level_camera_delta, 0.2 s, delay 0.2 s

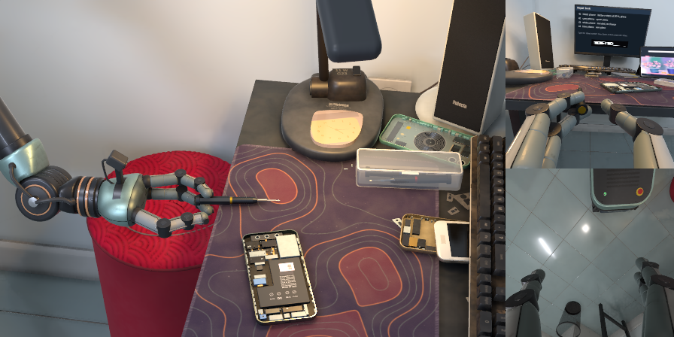R -698 762 354, 0 100 0, 81 0 58, 126, tips 0 -75 146, 12 74 147, -12 74 147. L -85 818 885, 99 -3 -16, -16 0 -99, 18, tips 0 25 145, 12 -15 145, -12 -4 146. Camera 826, -1 65 76, 100 1 0

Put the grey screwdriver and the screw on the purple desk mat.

R500500500500500500500 L500500500500500500504t500500500i500492501m500500500
